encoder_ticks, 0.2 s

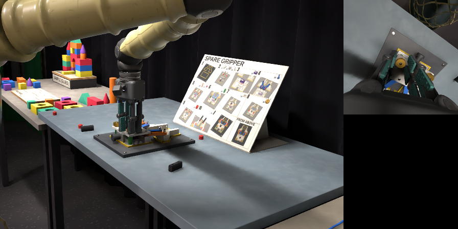R joints 114 52 57 134 -88 -71 -111, 529 -177 75, 0 0 -100, -14 99 0, 29. Torso joints 616. Base. Camera -122 -1125 408, 63 73 -25, 76 -65 2
3344,2636,2702,3569,1042,1246,790,29,616,0,0,2048

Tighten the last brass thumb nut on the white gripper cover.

3338,2638,2708,3569,1039,1243,510,29,617,0,0,2048
